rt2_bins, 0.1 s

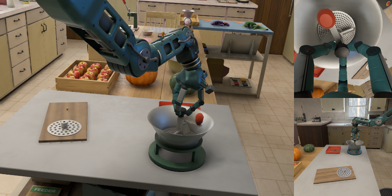R 610 79 979, -14 14 -98, -70 69 20, 28, tips 0 -26 152, 17 10 152, -19 11 152. Base. Camera -171 -489 1430, 67 63 -40, 70 -72 5

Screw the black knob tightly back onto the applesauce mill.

0 128 128 128 128 128 82 233 128 130 127 126 127 125 131 127 125 128 128 128
